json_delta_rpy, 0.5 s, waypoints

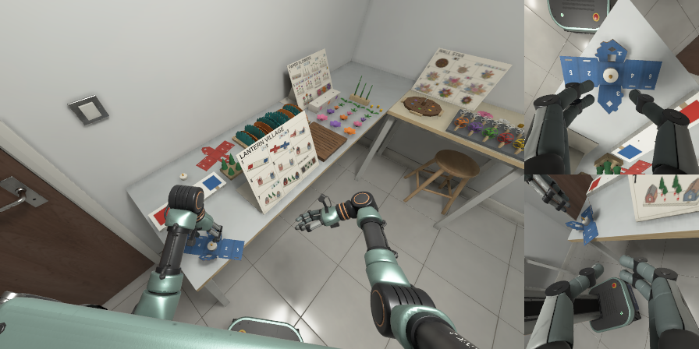R 490 -89 88, -13 83 -55, 83 -21 -52, 22, tips 0 -20 145, 12 19 147, -12 19 146. L 393 242 113, 0 0 -100, 0 100 0, 49, tips 0 34 145, 12 -33 147, -12 -33 147. Base. Camera 130 9 795, 64 8 -77, 13 -99 0

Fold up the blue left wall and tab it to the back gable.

{"right": {"position": {"x": 0.5, "y": 0.5, "z": -0.3}, "rotation": {"roll": 0.1, "pitch": 0.0, "yaw": 0.0}, "thumb": {"thumb_x": 0.0, "thumb_y": -0.3, "thumb_z": 0.1}, "index": {"index_x": 0.0, "index_y": 0.2, "index_z": -0.3}, "middle": {"middle_x": 0.0, "middle_y": 0.3, "middle_z": -0.1}}, "left": {"position": {"x": 0.4, "y": 0.4, "z": -0.4}, "thumb": {"thumb_x": 0.0, "thumb_y": 0.3, "thumb_z": 0.0}, "index": {"index_x": 0.0, "index_y": 0.3, "index_z": -0.1}, "middle": {"middle_x": 0.0, "middle_y": 0.6, "middle_z": -0.1}}, "base": {"forward": -2.6, "left": 79.6, "turn_left": 8.1}}
